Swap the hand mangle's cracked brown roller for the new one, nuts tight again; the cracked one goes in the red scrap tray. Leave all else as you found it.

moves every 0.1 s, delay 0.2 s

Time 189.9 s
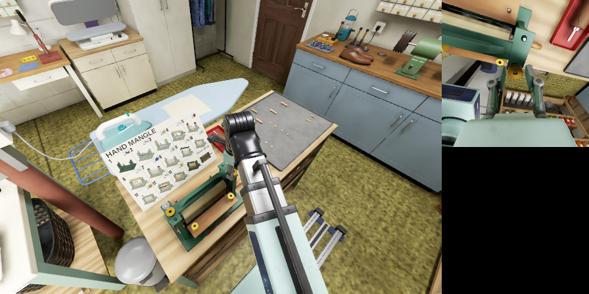C550 R511639340499600500543500590039e518590317 E550550

R500500500500419500500
R500500500500419500500
R500500500500419500500
R500500500500419500500
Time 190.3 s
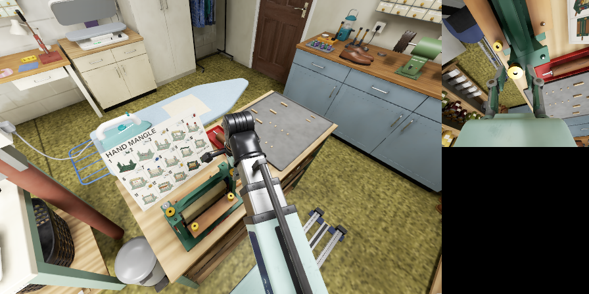C550 R511639340500600500467500594039e517590317 E550550

R500500500500424500500
R500500500500444500500
hold
hold
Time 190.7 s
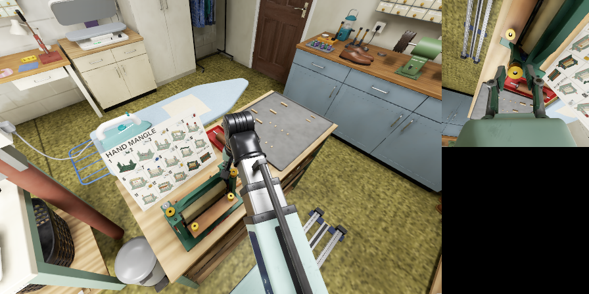C550 R511639340500600500403500522039e517590317 E550550

hold
hold
hold
R500500500500525500482
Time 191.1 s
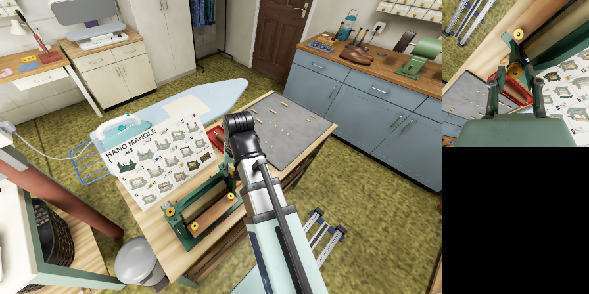C550 R511639340500600500400500495039e517590316 E550550

R500500500500550500500
R500500500500571500500
R500500500500578500500
R500500500500580500500
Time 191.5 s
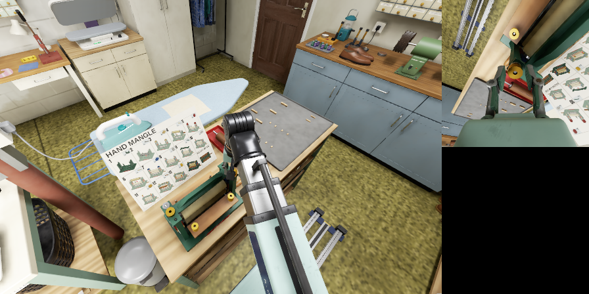C550 R511639340500600500403500526034e517590317 E550550

R500500500500580500500
R500500500500580500500
R500500500500581500490
R500500500500581500500
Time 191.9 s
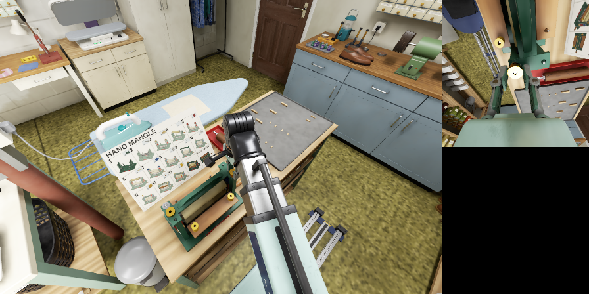C550 R511639340500600500459500591028e517590317 E550550

R499500500500581500500
R499500500500581500500
R499500500500581500500
R500500500500581500500
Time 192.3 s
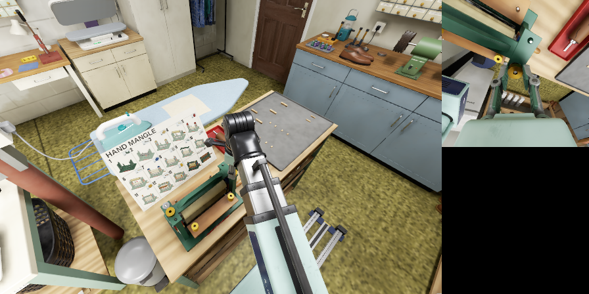C550 R511639340500600500545500589028e517590317 E550550

R500500500500581500500
R500500500500581500500
R500500500500581500500
R500500500500581500500
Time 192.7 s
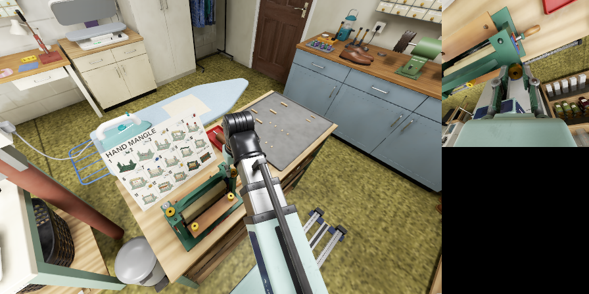C550 R511639340500600500598500520027e517590317 E550550

R500500500500581500500
R500500500500581499500
R499500500500580499500
R499500500500580499500
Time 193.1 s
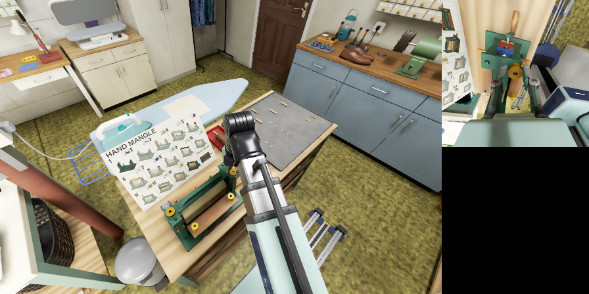C550 R511639340500600500576500435027e517590317 E550550

R499500500500581499500
R499500500500581500500
R499500500500581500500
R499500500500581500500
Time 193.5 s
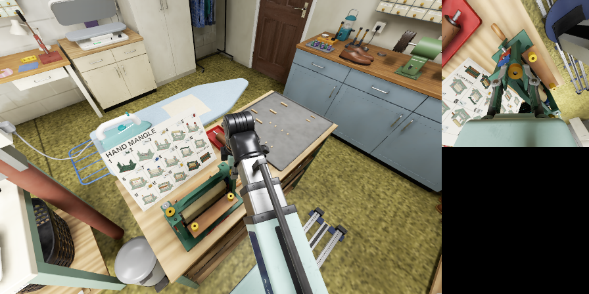C550 R511639340500600500497500400027e517590317 E550550

R499500500500573500512
R499500501500531500500
R500500501500482500500
R500500500500443500500
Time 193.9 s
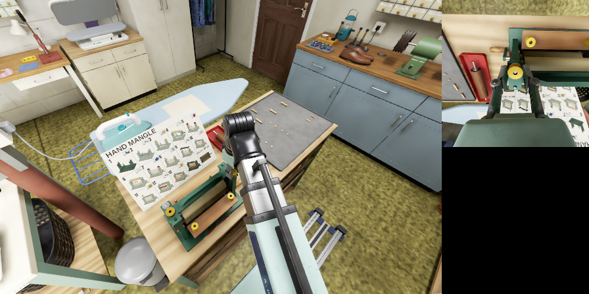C550 R511640340500600500423500437035e517590317 E550550

R501500500500426500500
R500500500500421500500
R500500500500420500500
R500500500500420500500
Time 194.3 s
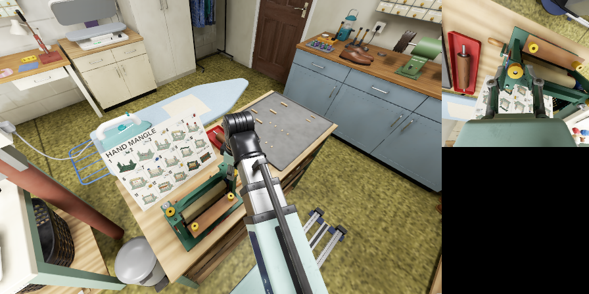C550 R511640340500600500467500406039e517590317 E550550

R500500500500419500500
R500500500500419500500
R500500500500419500500
R500500500500419500500
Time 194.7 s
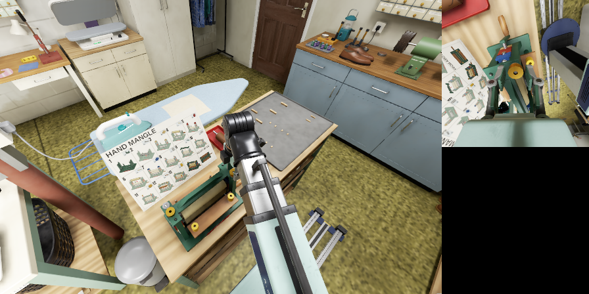C550 R511640340500600500553500415039e517590317 E550550

R500500500500419500500
R500500500500419500500
R500500500500420500500
R500500500500420500500
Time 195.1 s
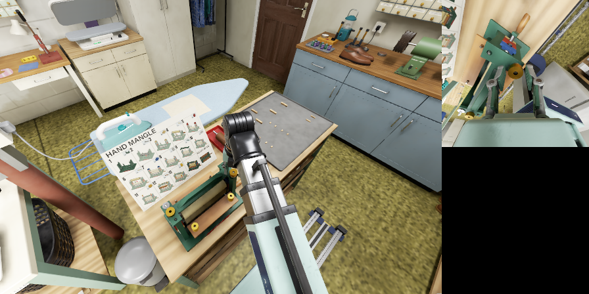C550 R511640340500600500597500478039e517590317 E550550

R500500500500420500500
R500500500500419500500
R500500500500419500500
R500500500500419500500
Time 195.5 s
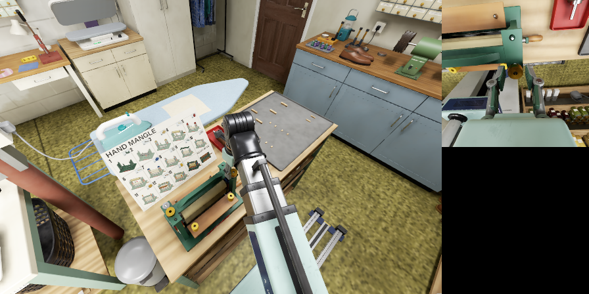C550 R511640340500600500571500570039e517590317 E550550

R500500500500419500500
R500500500500419500500
R500500500500419500500
R500500500500419500500
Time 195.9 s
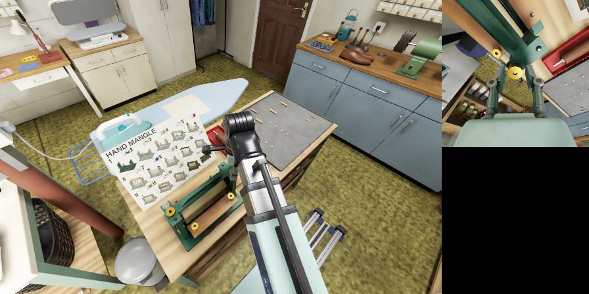C550 R511640340500600500500500600039e517590317 E550550

R500500500500419500500
R500500500500419500500
R500500500500424500500
R500500500500445500500
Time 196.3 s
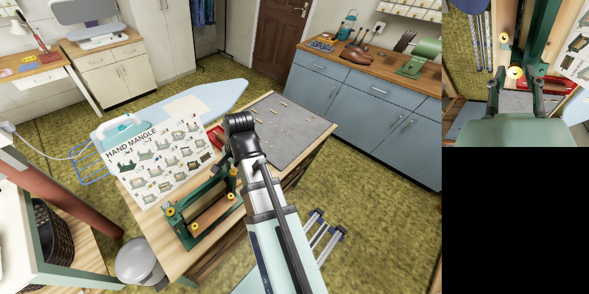C550 R511640340500600500415500553039e517590317 E550550

R500500500500469500500
hold
hold
hold
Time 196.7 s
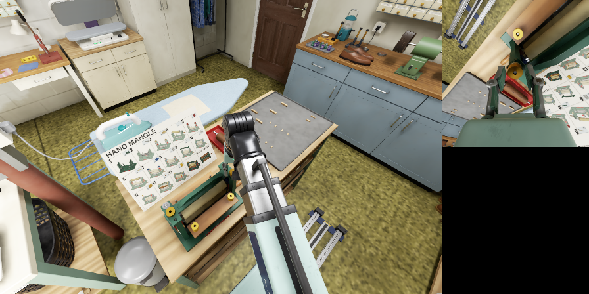C550 R511640340500600500400500498039e517590317 E550550

hold
R500500500500510500471
R500500500500522500500
R500500500500542500500
R500500500500558500500
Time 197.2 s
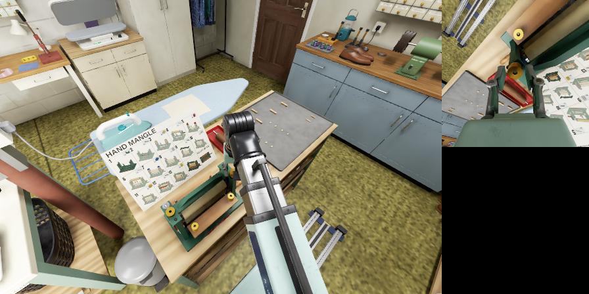C550 R511640340500600500400500497039e517590317 E550550

R500500500500571500500
R500500500500576500500
R500500500500578500500
R499500500500578500500
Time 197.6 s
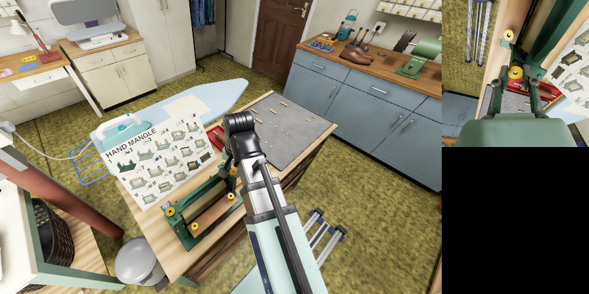C550 R511640340500600500413500550027e517590317 E550550

R499500500500578499500
R499500500500578499500
R499500500500578499500
R499500500500576500500
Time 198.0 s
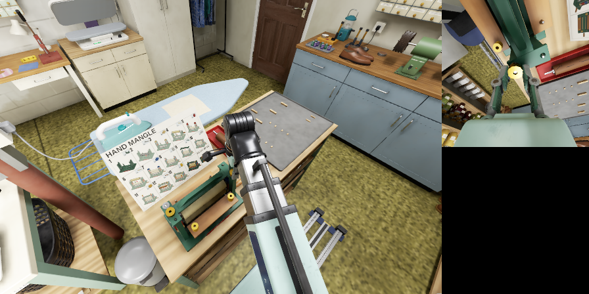C550 R511640340500600500482500598027e517590317 E550550

R499500500500566500500
R499500500500554500500
R499500500500544500500
R499500501500540500500
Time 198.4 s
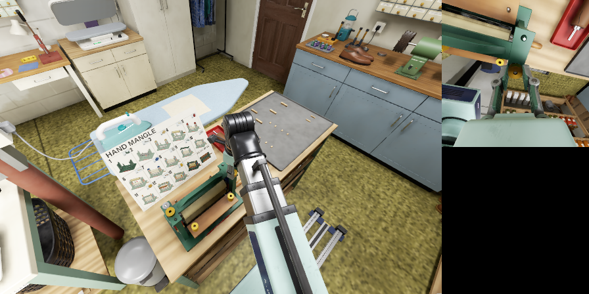C550 R511640340500600500554500584027e517590317 E550550

R500500501500538500500
R500500501500538500500
R500500501500537500500
R500500501500537500500
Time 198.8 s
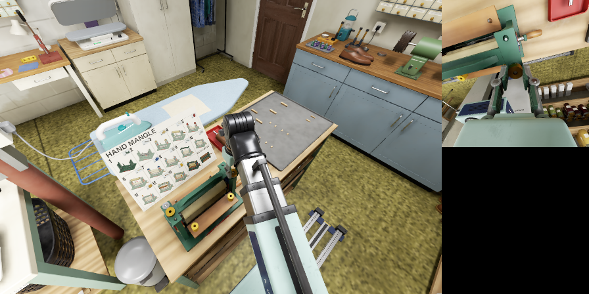C550 R511640340500600500588500547027e517590317 E550550

R500500501500537500500
R500500501500537500500
R500500501500538499500
R500500501500538499500
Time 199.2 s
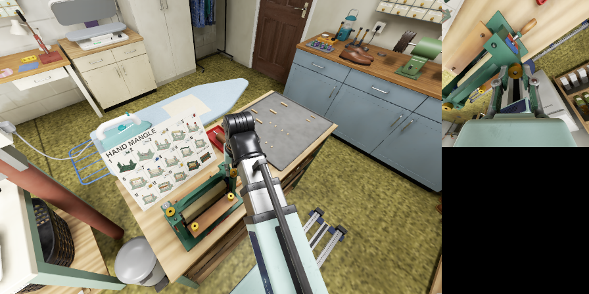C550 R511640340500600500600500502027e517590317 E550550

R500500501500538499500
R500499501500537499500
R500499501500537499500
R500499501500537499500
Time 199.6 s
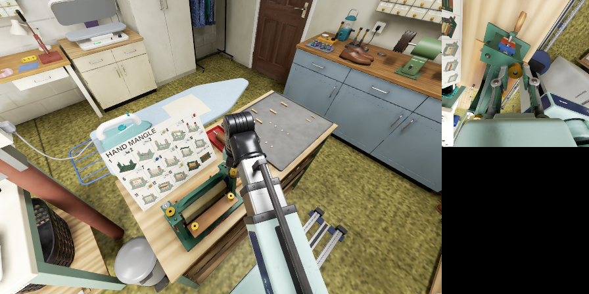C550 R511640340500600500594500465027e517590317 E550550

R500499501500537499500
R500499501500538499500
R500499500500538499500
R500499500500538499500
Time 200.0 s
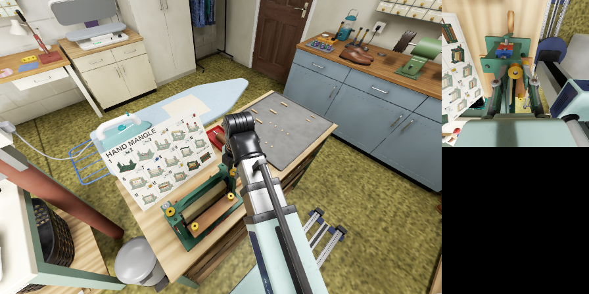C550 R511640340500600500568500427027e517590317 E550550

R500499500500537500500
R500499500500536500500
R500499500500530500500
R500499500500523500500
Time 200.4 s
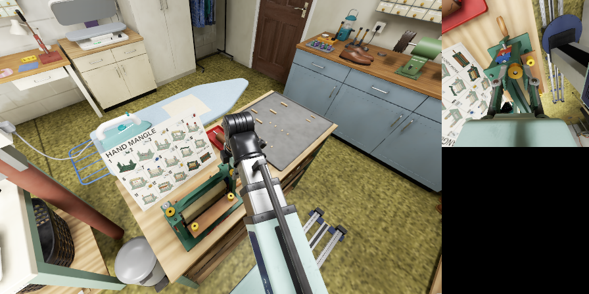C550 R511640340500600500533500406027e517590316 E550550

R500500500500497500500
hold
hold
R500500500500494500500
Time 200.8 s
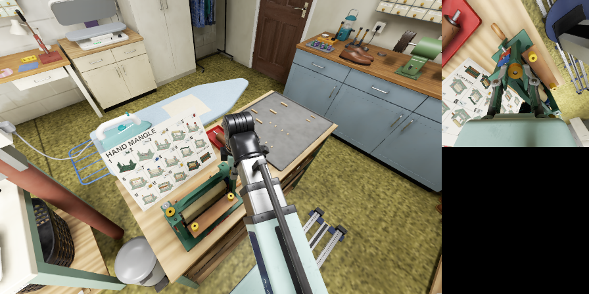C550 R511640340500600500509500400027e517590317 E550550

hold
R500500500500499500500
R500500500500504500500
R500500500500510500500
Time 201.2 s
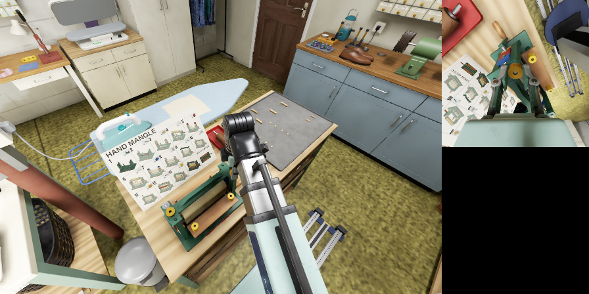C550 R511640340500600500517500401027e517590317 E550550

R500500500500516500500
R500500500500519500500
R500500500500515500500
hold
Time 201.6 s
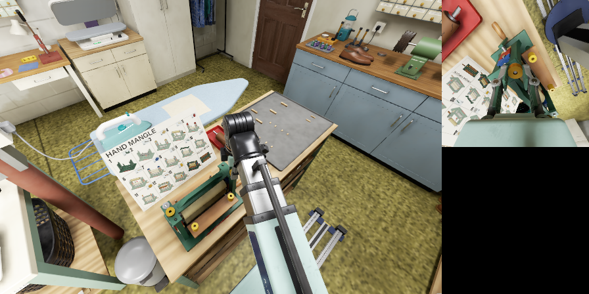C550 R511640340500600500511500401027e517590317 E550550

hold
hold
hold
R500500500500502500516
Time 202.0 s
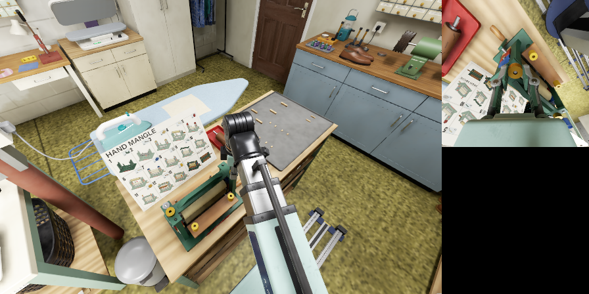C550 R511640340500600500500500400027e517590317 E550550

hold
hold
hold
hold
hold
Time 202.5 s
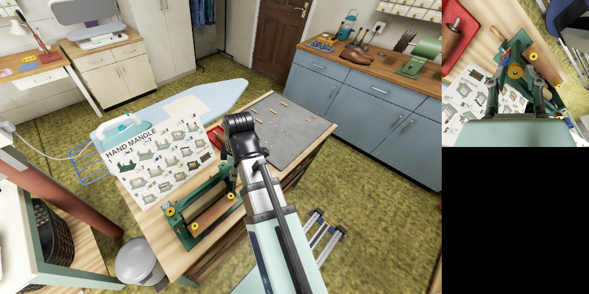C550 R511640340500600500498500400043e517590317 E550550

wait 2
R500494500
R499487499
R496482497500495500500
R491481493500489500500
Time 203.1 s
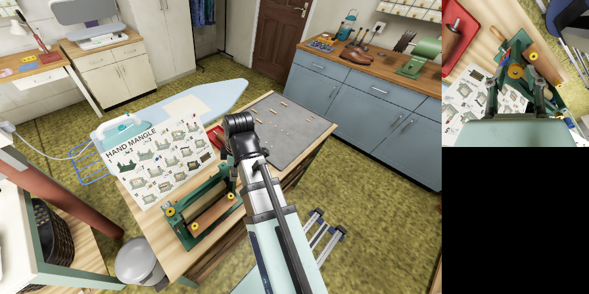C550 R511640340500600500498500400043e517590317 E550550

R486484490500478500500
R482486487500467500500
R479490486500454500500
R478493485500443500500
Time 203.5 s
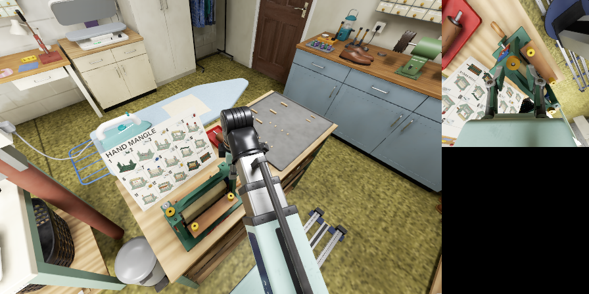C550 R509634338500600500508500400043e515585315 E550550

R478495484500434500500
R478496484499428500500
R478497484499424500500
R478498485499423500500
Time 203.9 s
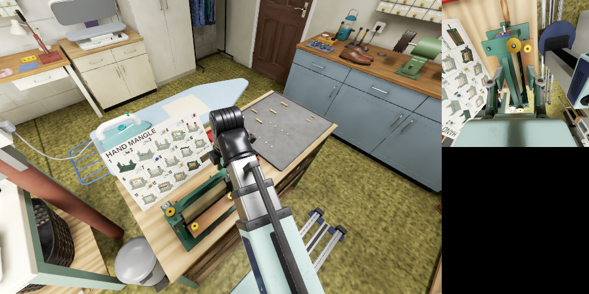C550 R502631333500600501561500421043e510583311 E550550

R477498484500422500500
R477498484500422500500
R477498484500422500500
R478498485499422500500
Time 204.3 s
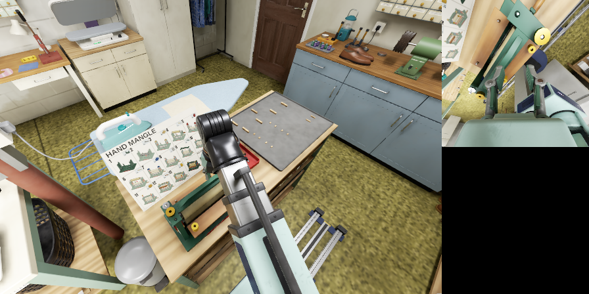C550 R496630329500600500598500482043e504582307 E550550

R478498485499422500500
R478498484499422500500
R477498484500422500500
R477497484500422501500
